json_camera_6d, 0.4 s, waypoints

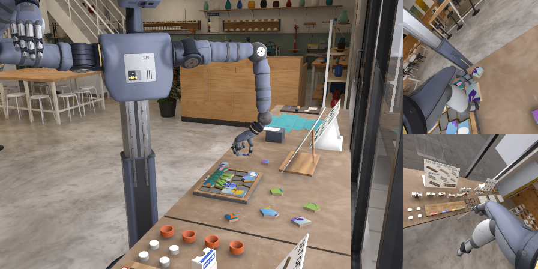R -445 -221 934, 1 96 29, 35 27 -90, 96, tips 15 -12 123, 21 106 124, 4 106 125, -13 107 122, -28 104 102. L 211 95 1745, 2 96 30, 96 7 -27, 45, tips 15 -15 124, 24 -77 126, 7 -74 125, -10 -42 58, -22 -42 52. Camera 696, -1 -96 -29
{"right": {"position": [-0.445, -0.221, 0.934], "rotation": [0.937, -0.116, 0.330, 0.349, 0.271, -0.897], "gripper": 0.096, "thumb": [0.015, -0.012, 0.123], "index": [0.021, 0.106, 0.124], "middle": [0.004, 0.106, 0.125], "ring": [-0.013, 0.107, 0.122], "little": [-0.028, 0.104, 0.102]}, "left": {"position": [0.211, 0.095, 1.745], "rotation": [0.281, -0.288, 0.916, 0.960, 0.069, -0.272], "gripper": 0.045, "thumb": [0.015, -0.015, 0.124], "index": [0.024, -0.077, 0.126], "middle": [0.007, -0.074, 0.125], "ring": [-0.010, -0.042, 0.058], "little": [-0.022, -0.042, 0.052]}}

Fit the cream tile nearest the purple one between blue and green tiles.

{"right": {"position": [-0.445, -0.221, 0.934], "rotation": [0.937, -0.116, 0.329, 0.349, 0.272, -0.897], "gripper": 0.096, "thumb": [0.015, -0.012, 0.123], "index": [0.021, 0.106, 0.124], "middle": [0.004, 0.106, 0.125], "ring": [-0.013, 0.107, 0.122], "little": [-0.028, 0.104, 0.102]}, "left": {"position": [0.197, 0.111, 1.702], "rotation": [-0.214, -0.283, 0.935, 0.977, -0.081, 0.199], "gripper": 0.031, "thumb": [0.016, -0.022, 0.124], "index": [0.024, -0.071, 0.125], "middle": [0.006, -0.071, 0.125], "ring": [-0.010, -0.042, 0.058], "little": [-0.021, -0.042, 0.052]}}
